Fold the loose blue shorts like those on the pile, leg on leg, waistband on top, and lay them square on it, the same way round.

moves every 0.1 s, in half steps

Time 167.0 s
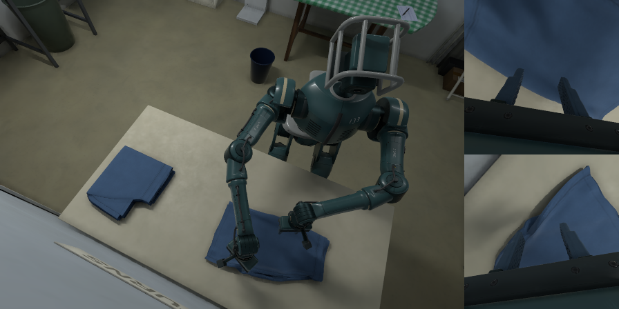C562 R519759272494599486432506573057e515695354 L567759302496600493400496502056e640692324

R544518489503468505500 L470520538500532497500
R541518488503468505500 L471520535502530496503
R536516489502472503500 L473518531500528497500
R531516493502476503500 L473518528502526499503
R527514493502478503500 L477516523502522499500
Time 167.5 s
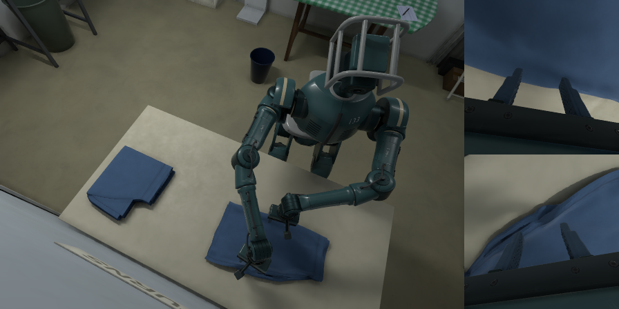C562 R530764270494599487414501551058e522699351 L559764311497600495405499530059e633696327

R523512494503482500500e518502490 L482512520500516497500
R515508497501488502500 L486510515499512498500
R512506496501490502500 L489508512500510500500
hold
L498502501
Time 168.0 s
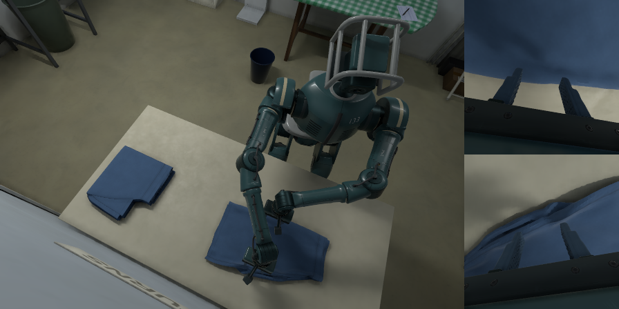C562 R534767269494599488409500541058e526699349 L555766314498600495409500541059e629698329

L500500500500500500500
hold
L500500500
R500506500 L500506500
R500514500 L500514500
R500524500 L499524498
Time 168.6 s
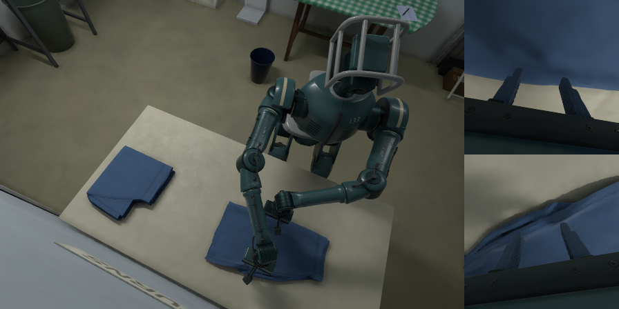C562 R534769269494599488409500541058e526700349 L555769314498600495409500541059e629699329

R500530500 L499528498
R500530500 L500530500
R500530500 L501530502
R500526500 L500526500
R500522500 L500524500
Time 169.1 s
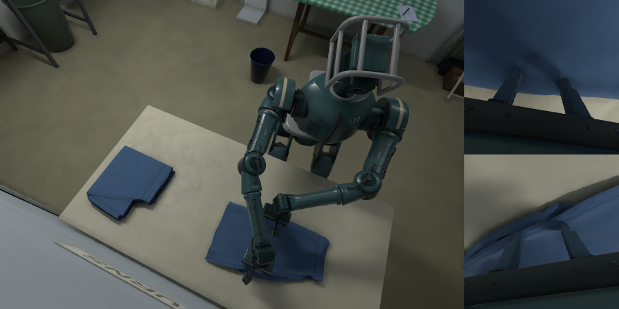C562 R534777269494599488409500541058e527705348 L555777314498600495409500541059e628703330

R500520500 L500520500
R502518499 L500516500
R502514499 L500514500
R500510500 L500512500
R498506501 L500508500
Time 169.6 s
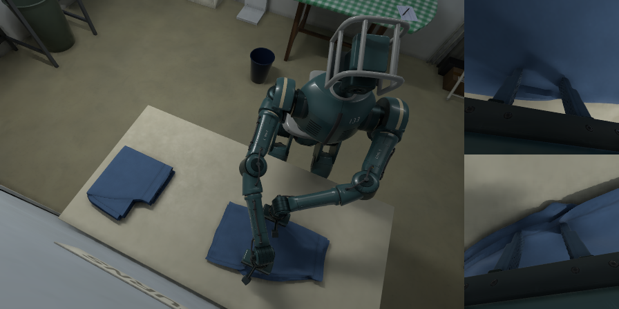C562 R534780269494599488409500541058e529708348 L555780314498600495409500541059e627706331

R500504500
L500506500
hold
hold
R500504500
hold
R500504500
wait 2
R500504500500500500494 L500506500500500500493
hold
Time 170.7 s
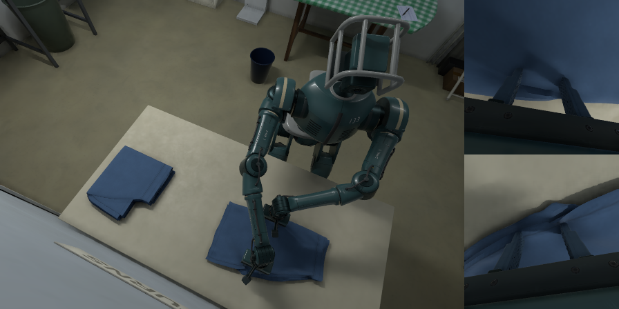C562 R535781269494599487409500541058e529708348 L555780314498600495409500541058e627706331

hold
hold
R497504500500500500494 L500506500500500500494
hold
hold
hold
